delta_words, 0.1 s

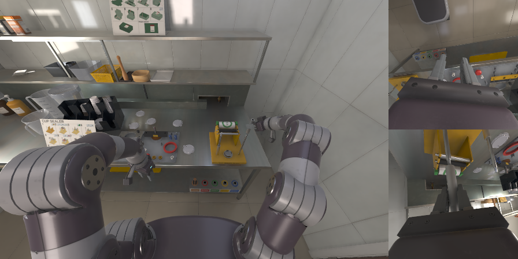R 351 545 601, -36 67 65, -87 0 -49, 24. L -224 590 294, 0 100 1, -93 0 36, 36. Base. Camera 883, 0 69 72, 100 0 0

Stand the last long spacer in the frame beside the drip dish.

R right 1 down 6 close 24 L right 0 B500500500
